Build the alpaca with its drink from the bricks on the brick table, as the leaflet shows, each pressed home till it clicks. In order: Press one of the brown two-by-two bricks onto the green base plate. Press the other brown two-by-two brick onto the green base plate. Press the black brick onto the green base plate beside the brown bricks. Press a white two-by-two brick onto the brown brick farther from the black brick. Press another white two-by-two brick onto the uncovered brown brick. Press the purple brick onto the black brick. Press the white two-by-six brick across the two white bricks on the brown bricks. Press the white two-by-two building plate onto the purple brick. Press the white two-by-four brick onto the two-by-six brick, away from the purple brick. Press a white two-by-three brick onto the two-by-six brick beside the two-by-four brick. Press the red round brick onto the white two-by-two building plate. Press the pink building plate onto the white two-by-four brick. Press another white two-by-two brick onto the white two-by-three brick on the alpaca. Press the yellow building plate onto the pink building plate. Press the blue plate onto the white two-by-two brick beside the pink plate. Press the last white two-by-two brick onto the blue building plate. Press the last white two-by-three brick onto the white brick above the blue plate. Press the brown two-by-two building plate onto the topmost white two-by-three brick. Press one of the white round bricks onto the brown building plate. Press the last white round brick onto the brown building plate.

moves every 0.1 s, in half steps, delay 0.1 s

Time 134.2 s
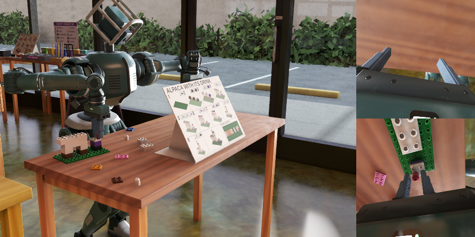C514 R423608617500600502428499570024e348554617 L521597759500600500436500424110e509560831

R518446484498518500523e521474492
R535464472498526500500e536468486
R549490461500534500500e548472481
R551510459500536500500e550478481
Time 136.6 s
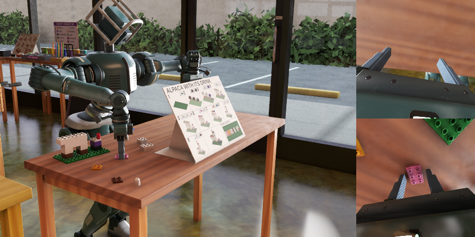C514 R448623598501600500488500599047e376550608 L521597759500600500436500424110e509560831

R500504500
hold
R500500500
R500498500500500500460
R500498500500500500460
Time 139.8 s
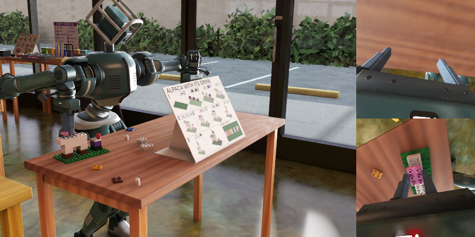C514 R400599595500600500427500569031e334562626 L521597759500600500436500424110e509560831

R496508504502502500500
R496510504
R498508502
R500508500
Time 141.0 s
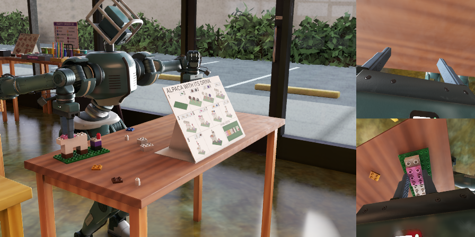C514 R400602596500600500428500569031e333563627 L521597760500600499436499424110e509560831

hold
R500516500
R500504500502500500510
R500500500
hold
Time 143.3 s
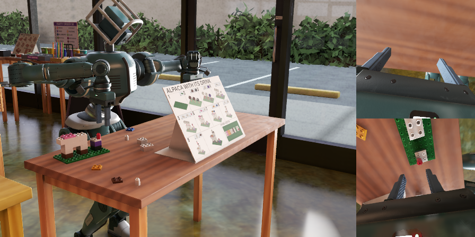C514 R431596619499600500431499572048e354548614 L521597759500600500436500424110e509560831

R588522564500504498500
R588526562500504498500e608464488
R586528560500504498500
R580534557
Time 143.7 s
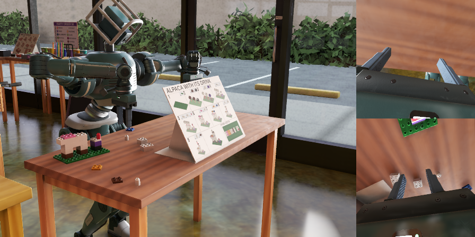C514 R449602633499600500433500574048e376539610 L521597759500600500436500424110e509560831

R571540550500502498500
R551542534
R528538519
R511528505
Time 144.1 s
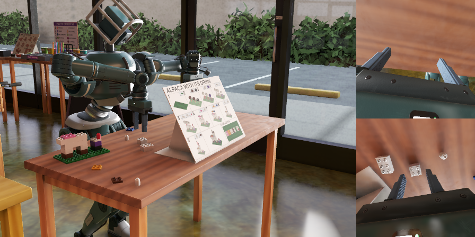C514 R462610643500600500434500575048e396538610 L521597759500600500436500424110e509560831

R504516500
hold
R500502500
hold
hold
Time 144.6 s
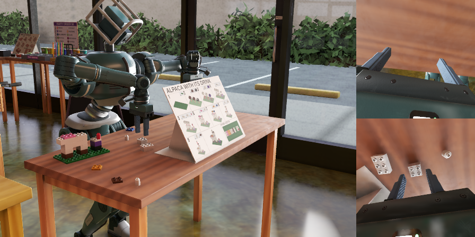C514 R463613644500600500434500575048e398540610 L521597759500600500436500424110e509560831

R500508500500502500500
R500518498498502502500
R500526498
R500530498e510504501
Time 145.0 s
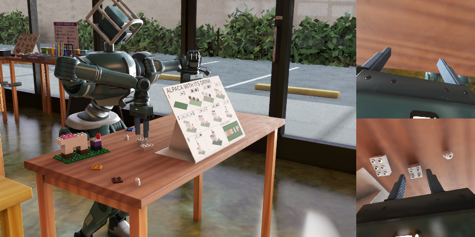C514 R463616643500600500435500576048e399541610 L521597759500600500436500424110e509560831

R500526500e508504501
R500520500
R500514500
R500508500
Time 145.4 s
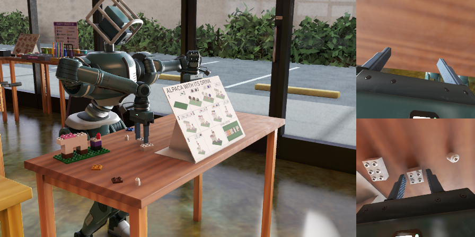C514 R463621643500600500435500576048e400543610 L521597759500600500436500424110e509560831

hold
hold
R500500500500500500460
R500500500500500500460
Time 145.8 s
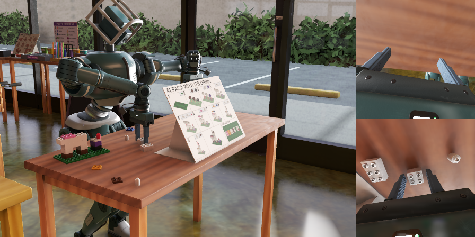C514 R463622644500600500435500576048e401543610 L521597759500600500436500424110e509560831

R500500500500500500460
R500498500500500500464
hold
hold
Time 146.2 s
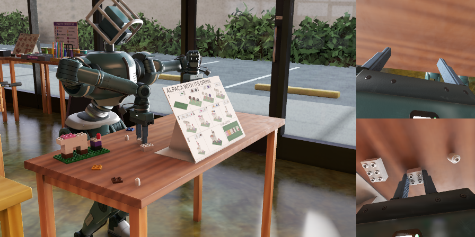C514 R463622644500600500435500576030e401543610 L521597759500600500436500424110e509560831

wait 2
R500490500
R496474498
R487454491
R472438483500498500500
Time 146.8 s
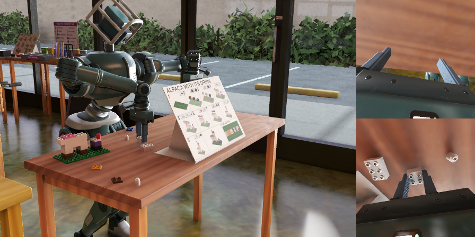C514 R463619643500600499435500576030e399542610 L521597759500600500436500424110e509560831

R451434468
R434440457502496500500
R425450450502496500500
R419458447500496500500e394510511
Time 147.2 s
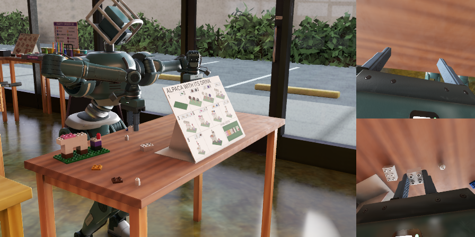C514 R453605636500600500433500574030e384539609 L521597759500600500436500424110e509560831

R416466444500496502500e398516517
R414470442500496502500
R414474442500496502500
R414476442500494502500
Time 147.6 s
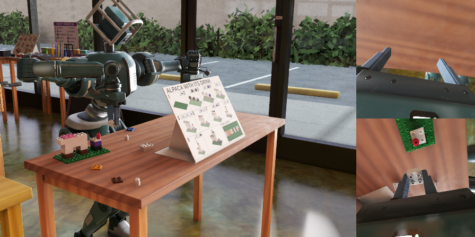C514 R435597624501600500431500572030e360544612 L521597759500600500436500424110e509560831

R414480440
R416486442500498500500
R433504454500498502500
R451518467500498502500
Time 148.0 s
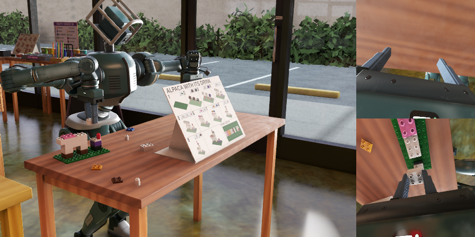C514 R416593611501600501429500570030e343555619 L521597759500600500436500424110e509560831

R474524481
R493522493
R500514498
hold
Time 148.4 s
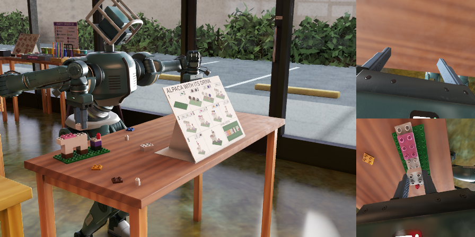C514 R410597607500600501428500570030e338559622 L521597759500600500436500424110e509560831

hold
hold
R498504498
R497508494500498502500
R497510494
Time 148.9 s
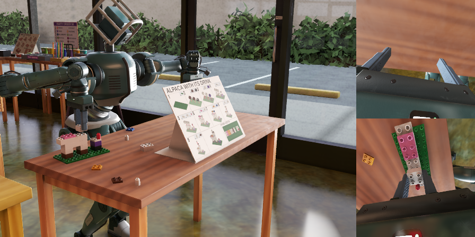C514 R410598606500600500428500570030e338559623 L521597759500600500436500424110e509560831

R500508498
R500508500
R500508500
R500508500
